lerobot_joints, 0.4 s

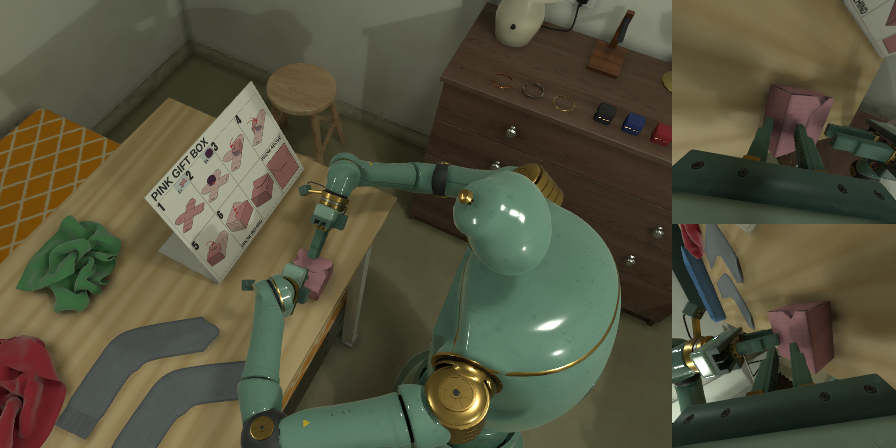R joints 50 27 -38 103 -125 92 20, 494 -32 84, -2 78 -62, 1 -62 -78, 17. L joints 91 39 -95 105 -100 56 46, 491 43 52, 2 -59 -81, 2 -81 59, 30. Torso joints 246. Base. Camera 194 560 1226, 21 -51 -84, -90 -44 4
{"right_j1.pos": 49.9, "right_j2.pos": 27.0, "right_j3.pos": -37.8, "right_j4.pos": 102.8, "right_j5.pos": -124.7, "right_j6.pos": 92.0, "right_j7.pos": 19.7, "right_grip.pos": 16, "left_j1.pos": 90.9, "left_j2.pos": 39.0, "left_j3.pos": -94.8, "left_j4.pos": 104.7, "left_j5.pos": -99.7, "left_j6.pos": 55.9, "left_j7.pos": 46.4, "left_grip.pos": 27, "t1.pos": 245.6, "forward.pos": 0.0, "left.pos": 0.0, "turn_left.pos": 0.0}

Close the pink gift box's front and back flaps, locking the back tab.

{"right_j1.pos": 50.2, "right_j2.pos": 28.2, "right_j3.pos": -36.9, "right_j4.pos": 103.4, "right_j5.pos": -123.5, "right_j6.pos": 92.8, "right_j7.pos": 19.4, "right_grip.pos": 16, "left_j1.pos": 91.5, "left_j2.pos": 40.0, "left_j3.pos": -94.5, "left_j4.pos": 105.3, "left_j5.pos": -99.1, "left_j6.pos": 56.6, "left_j7.pos": 45.8, "left_grip.pos": 27, "t1.pos": 245.6, "forward.pos": 0.0, "left.pos": 0.1, "turn_left.pos": 0.0}
